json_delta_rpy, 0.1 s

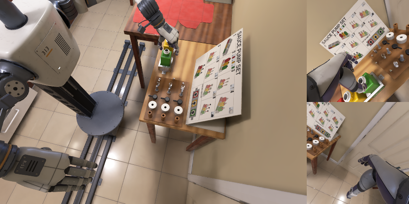R 430 -396 1194, 0 0 -100, 100 0 0, 96, tips 15 -12 123, 21 106 124, 4 106 125, -13 107 122, -28 104 102. L 586 196 1008, 5 0 -100, -97 24 -5, 49, tips 16 -3 123, 15 -91 125, 6 -43 74, -10 -40 66, -21 -39 59. Base. Camera 656 -356 1626, -12 38 -92, 97 23 -3

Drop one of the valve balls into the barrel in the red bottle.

{"left": {"position": {"x": 9.3, "y": -11.3, "z": -15.1}, "rotation": {"roll": -0.1, "pitch": 0.4, "yaw": 1.2}, "grip": 0.36, "thumb": {"thumb_x": 0.1, "thumb_y": -6.4, "thumb_z": -8.9}, "index": {"index_x": 0.1, "index_y": 5.2, "index_z": -8.5}}}
